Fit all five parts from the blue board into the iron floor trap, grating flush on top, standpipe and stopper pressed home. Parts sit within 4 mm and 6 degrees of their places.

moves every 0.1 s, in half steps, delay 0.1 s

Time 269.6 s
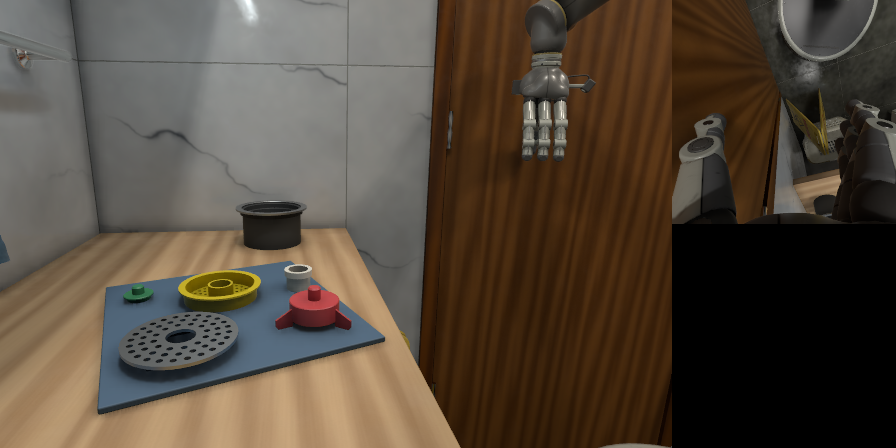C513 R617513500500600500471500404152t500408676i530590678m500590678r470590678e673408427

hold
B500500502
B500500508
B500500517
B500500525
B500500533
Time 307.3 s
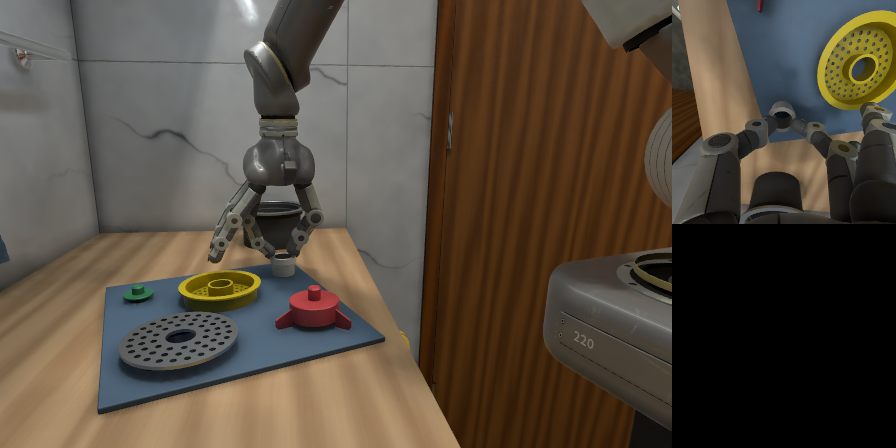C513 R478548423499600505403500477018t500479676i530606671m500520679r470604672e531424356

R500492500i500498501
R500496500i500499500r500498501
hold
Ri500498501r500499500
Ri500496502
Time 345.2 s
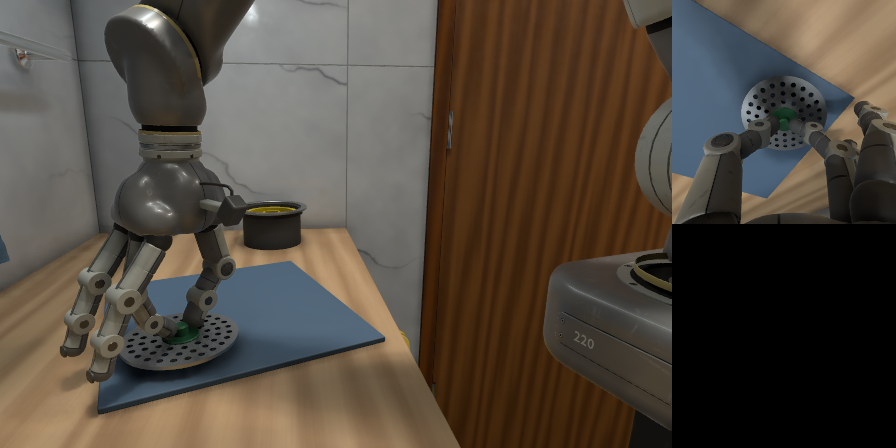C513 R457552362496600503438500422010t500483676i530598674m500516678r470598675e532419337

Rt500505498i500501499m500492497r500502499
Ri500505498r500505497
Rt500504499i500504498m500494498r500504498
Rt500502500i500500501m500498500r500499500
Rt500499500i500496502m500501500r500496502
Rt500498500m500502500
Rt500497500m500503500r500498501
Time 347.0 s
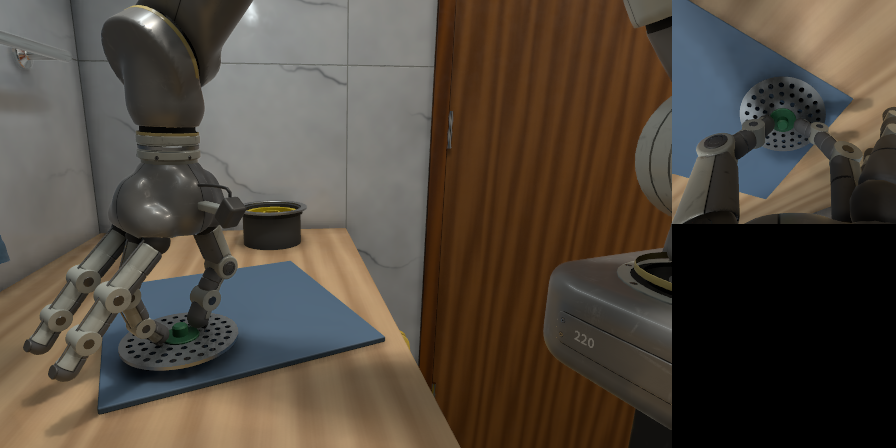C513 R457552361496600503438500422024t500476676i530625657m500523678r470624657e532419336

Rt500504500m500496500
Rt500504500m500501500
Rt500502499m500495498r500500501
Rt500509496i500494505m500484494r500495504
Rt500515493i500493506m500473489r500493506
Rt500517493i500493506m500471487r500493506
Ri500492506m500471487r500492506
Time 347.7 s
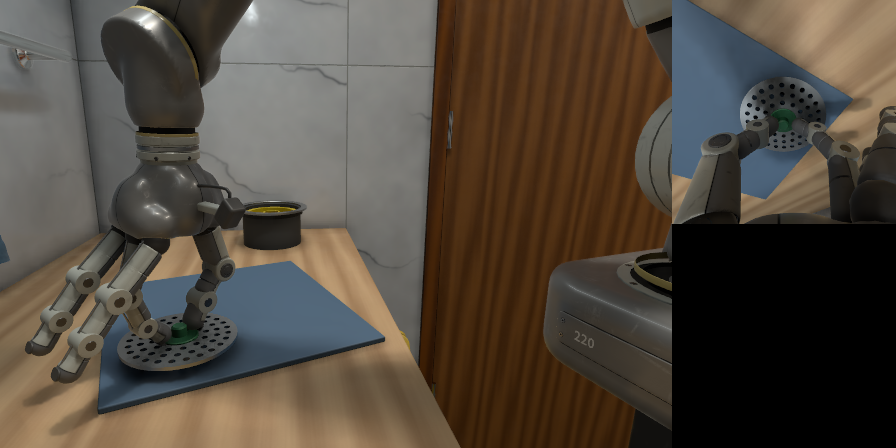C513 R457552361496600503438500422017t500481675i530621660m500521678r470621660e532419336

R500494500i500492506r500492506
R500486500i500492506r500492506
R500482500i500492505r500492505
R500484500i500492505r500492505
R500488500i500493504r500492505
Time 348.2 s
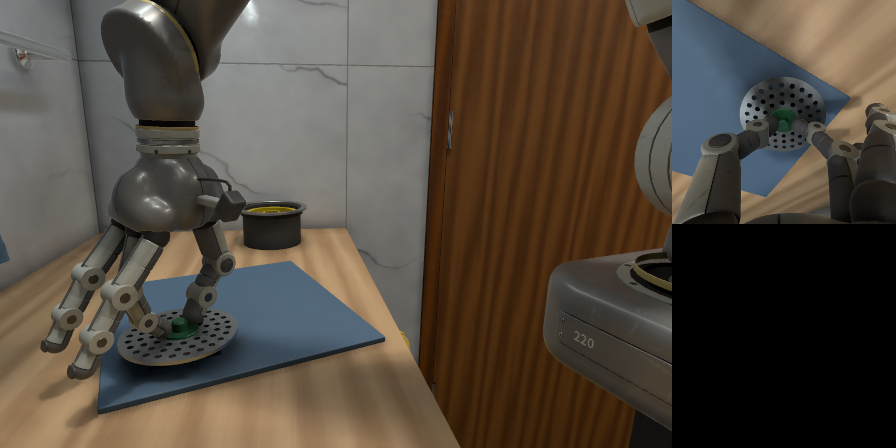C513 R457550361496600503438500422017t500481675i530609669m500521678r470610669e533419336

R500492500i500492504r500492505
Rr500493504
Ri500494503
Ri500495502
hold
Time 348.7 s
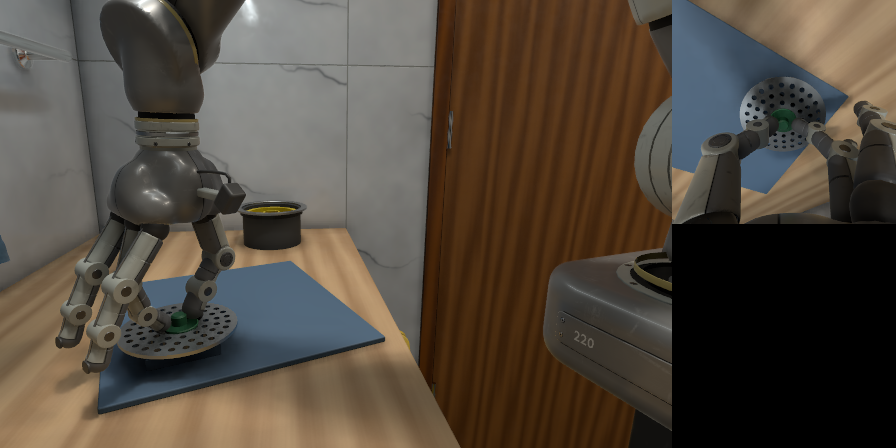C513 R457549361496600503438500422017t500481675i530597675m500521678r470598675e534418336

R500494500
R500474500
R500452503
R501434516
R503428532
R505436561
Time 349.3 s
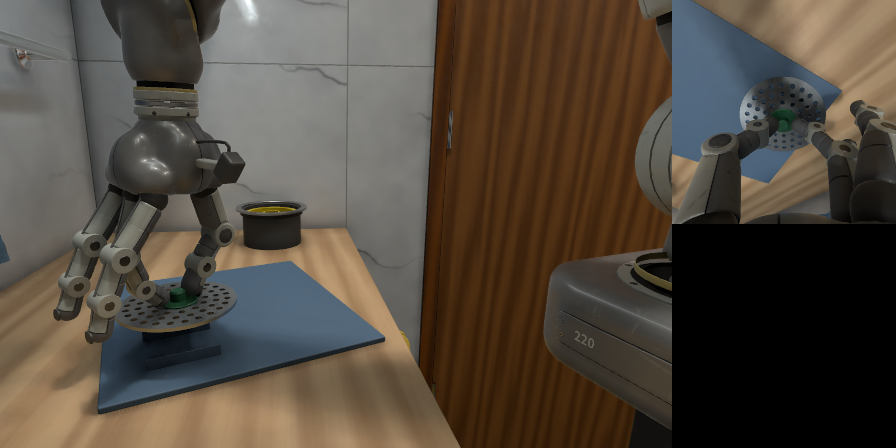C513 R457540362496600503438500422017t500481675i530595676m500521678r470598675e539416336

R507454585
R506476602
R507490608
R509496609
R509498609
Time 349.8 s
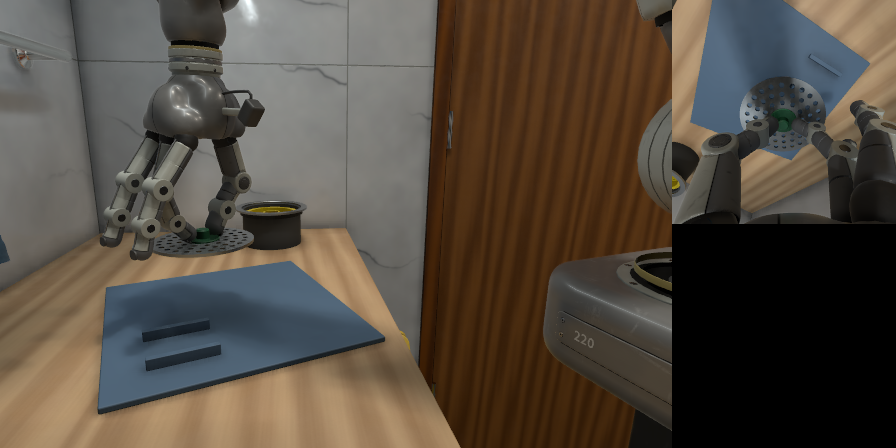C513 R459529385496600503438500422017t500481675i530595676m500521678r470598675e540416342

R507500610
R509500609
R509498609
R509498609
R507498610
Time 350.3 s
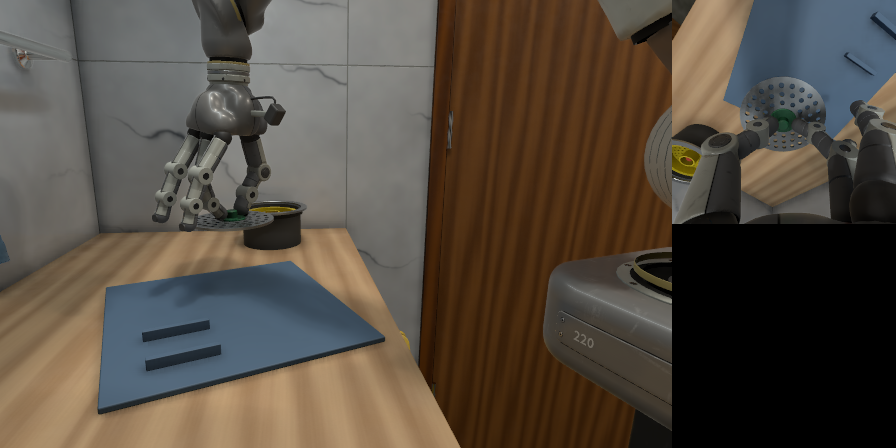C513 R461529416496600502438500422017t500481675i530595676m500521678r470598675e533422354

R509498609
R509498609
R509498609
R509498609
R509498609
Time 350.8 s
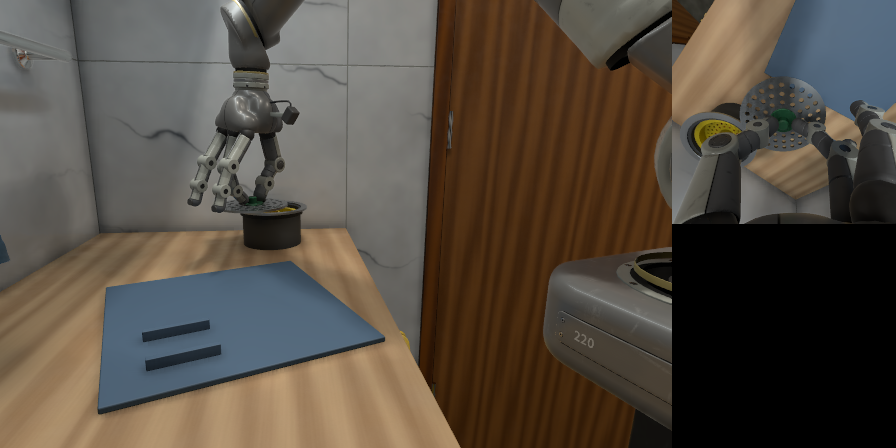C513 R463529446496600502438500422017t500481675i530595676m500521678r470598675e527433371

R507498608
R507500605
R508506593
R505512576
R503520550
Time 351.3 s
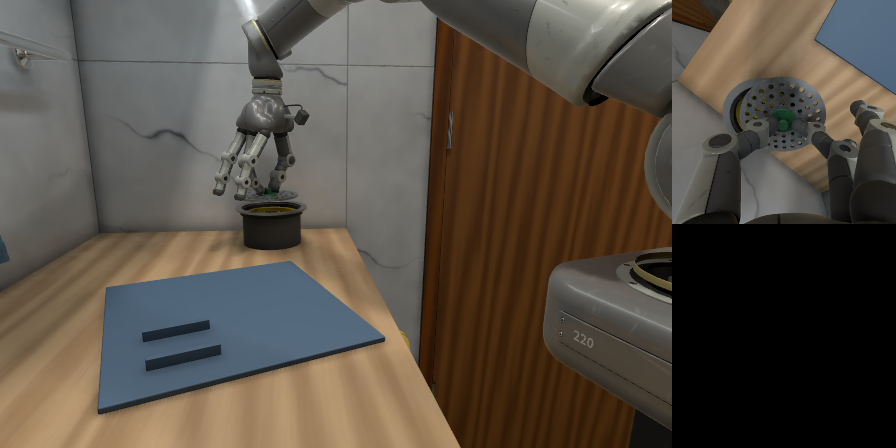C513 R466530475496600502438499422017t500481675i530595676m500521678r470598675e524453391

R501524526
R498514509
R499502502
hold
hold
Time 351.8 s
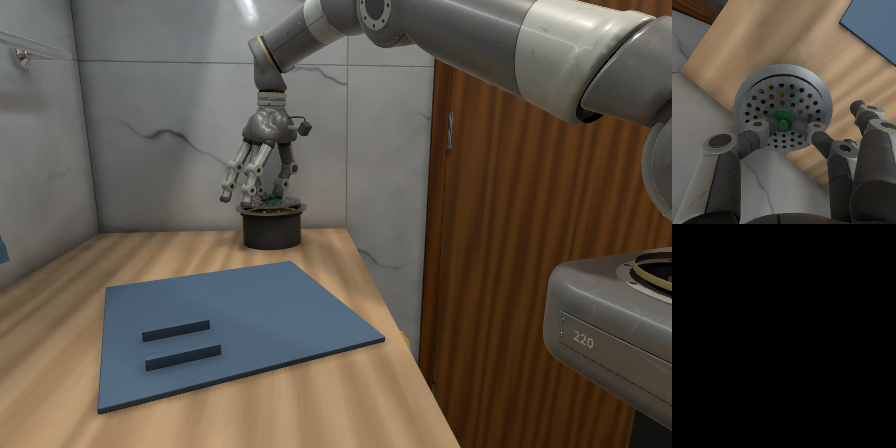C513 R466535482496600503438500422017t500481675i530595676m500521678r470598675e523461397

R500498500
hold
R501502498
R501504498
R501506498
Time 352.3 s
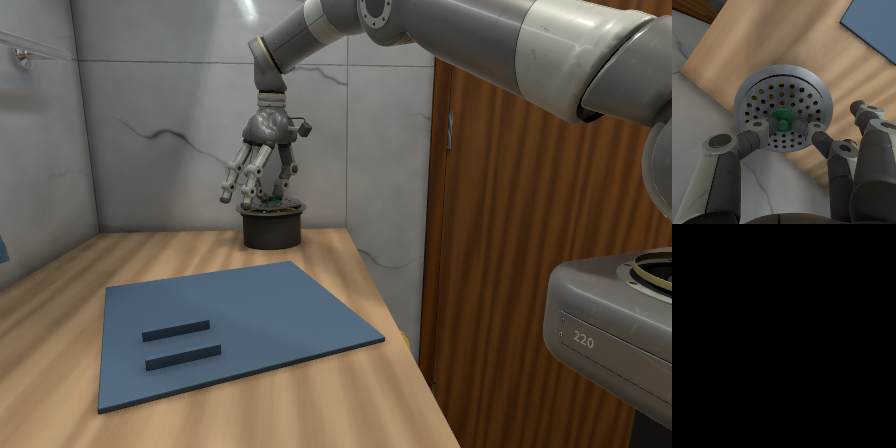C513 R466536482496600503438500422017t500481675i530595676m500521678r470598675e523461397

R500508500
R500508500
R500506500
R501504498
hold
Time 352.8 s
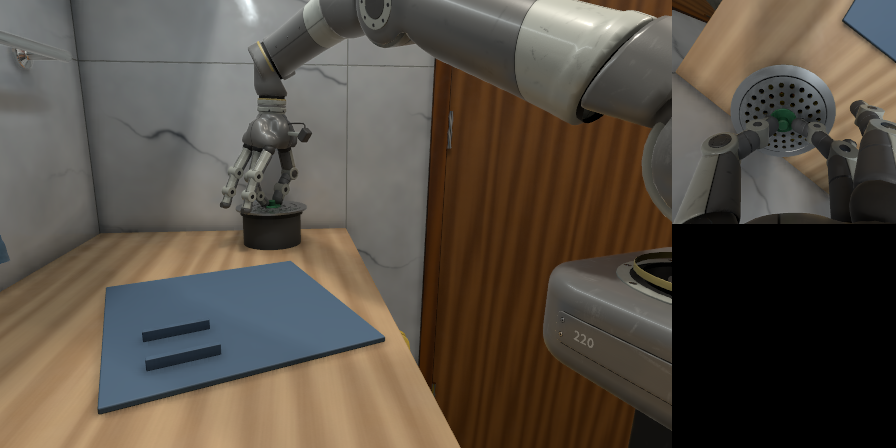C513 R466538482496600503438500422017t500481675i530595676m500521678r470598675e523462397

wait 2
R500502500t500515493i500502499m500474488r500501499
Rt500507497i500513493m500485494r500512493
Rt500497500i500521488m500498499r500521487
Rt500494501i500523486m500503500r500522485
Rt500493501i500518487m500504500
Rt500493501i500510491m500504500
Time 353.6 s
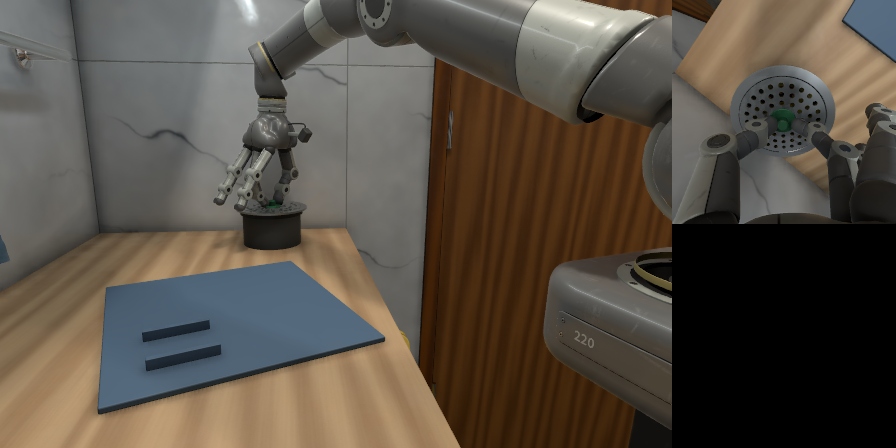C513 R466538482496600503438500422019t500479675i530614665m500521678r470617664e523461397

Rt500494501m500502500r500505496
Rt500495501i500503497
R500492500t500487500i500503497m500508500r500505496
R500472500t500477499i500503497m500516500
R504448495t500478499m500520500
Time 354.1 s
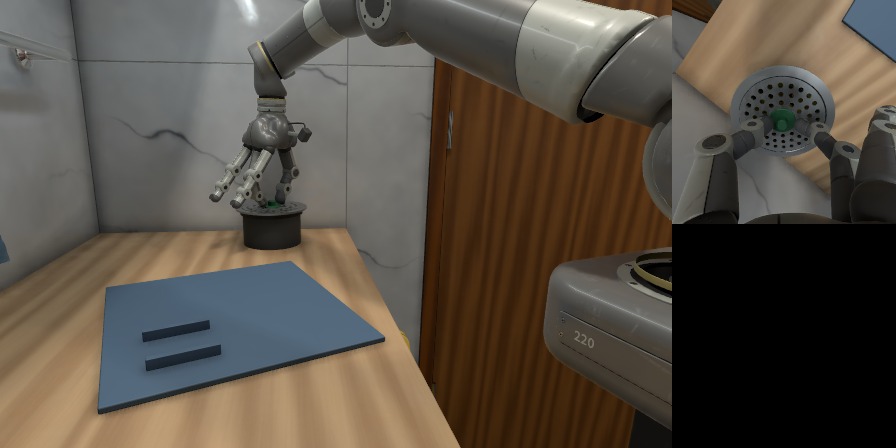C513 R466538482496600503438500422031t500471676i530619662m500525678r470624658e523461397

R510428487t500487500i500506495
R516424479t500495500r500502498
R522428471i500507493
R523440470i500503497
R518454473i500502498r500503497
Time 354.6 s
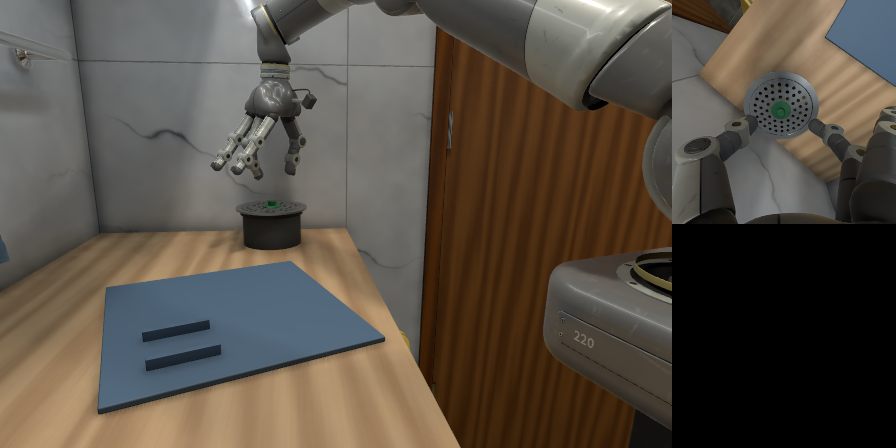C513 R469520478496600503438500422069t500452676i530623658m500545678r470623659e526451392

R512474481i500504496
R506490492
Ri500504496
Ri500503497
hold
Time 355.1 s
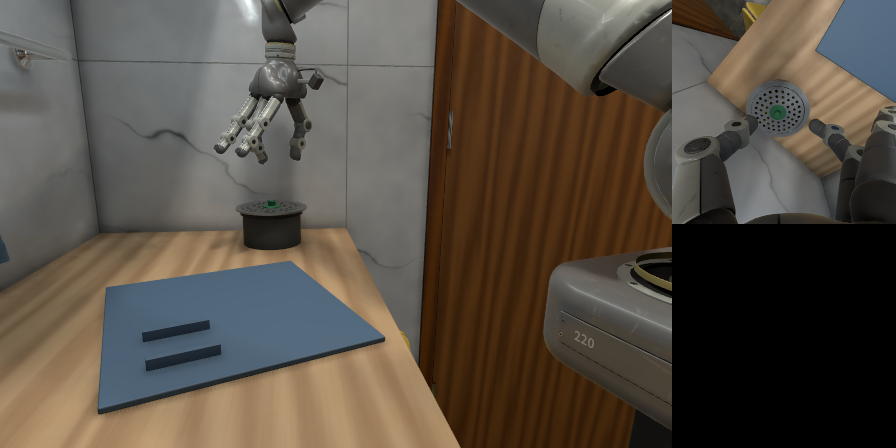C513 R472513474496600503438500422070t500452676i530622659m500545678r470623659e528445388

hold
Ri500503497
hold
hold
hold
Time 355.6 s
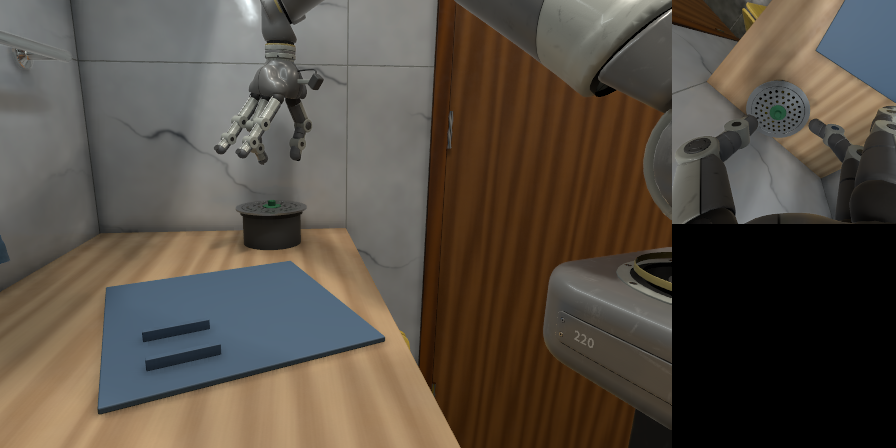C513 R472513474496600503438500422070t500452676i530621660m500545678r470622659e528445388

Ri500503497
hold
hold
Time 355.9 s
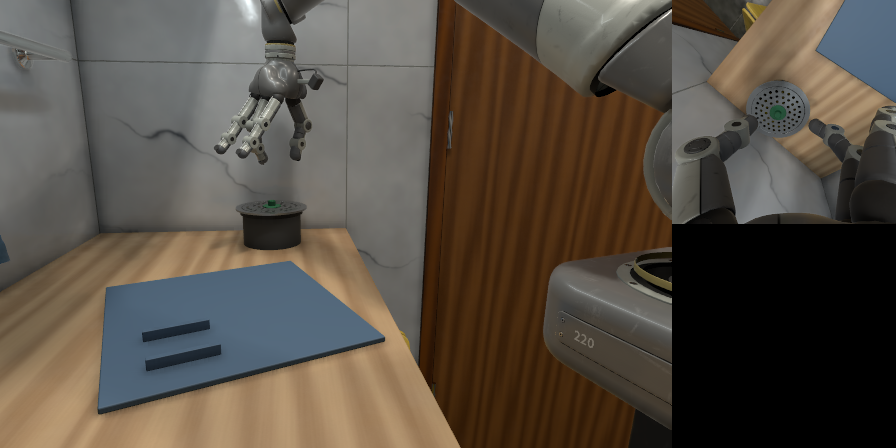C513 R472513474496600503438500422070t500452676i530620661m500545678r470622659e528445388

Ri500503497
hold
Ri500503497
Ri500503497
Ri500503497
Ri500503497
hold
Ri500505496
Ri500506495
hold
Ri500505496
Ri500505496
Ri500505496
Ri500503497
done
